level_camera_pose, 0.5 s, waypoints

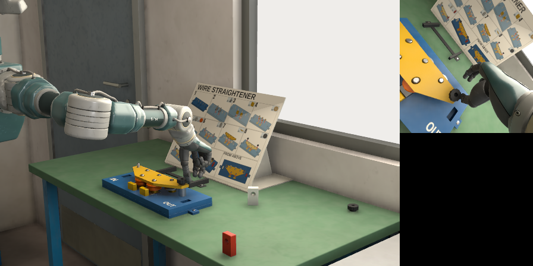R -32 521 1647, 0 100 0, 51 1 86, 40, tips 10 23 123, 24 79 125, 6 78 125, -10 40 66, -21 39 60. Base. Camera 602, 0 23 97, 100 2 0
R492630662500600500551501586040t500500500i500500500m500500500r500500500l500500500 B500500500

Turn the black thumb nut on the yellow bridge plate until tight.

R484630665500600500540500592053t506488501r500500499l499500500
